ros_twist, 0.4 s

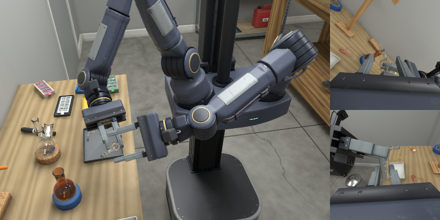R 399 -450 203, 91 22 -34, 22 -97 -4, 22. L 429 -445 227, -4 -97 -23, -69 -14 71, 56. Camera 956 -399 755, -77 12 -63, 16 99 -2

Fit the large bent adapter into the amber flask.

right_twist: {linear: {x: 0.000, y: 0.000, z: 0.000}, angular: {x: 0.00, y: 0.00, z: 0.00}}
right_gripper: {position: 0.000}
left_twist: {linear: {x: 0.000, y: 0.000, z: -0.001}, angular: {x: 0.00, y: 0.00, z: 0.00}}
left_gripper: {position: 0.000}
